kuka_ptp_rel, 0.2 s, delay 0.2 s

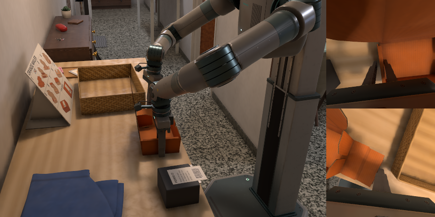R joints 39 43 -65 117 47 -89 55, 495 -213 33, 13 3 -99, 16 -99 -1, 0. L joints 80 29 -119 101 73 -59 73, 537 148 15, 0 0 -100, -10 -99 0, 26. Torso joints 801. Base. Camera 846 1262 788, -24 -86 -45, -96 27 0

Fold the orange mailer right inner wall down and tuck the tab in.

R: PTP_REL {A1 -2.09, A2 0.85, A3 0.76, A4 2.46, A5 -4.25, A6 1.81, A7 3.52}
R: GRIP(0.1)
L: GRIP(28.2)
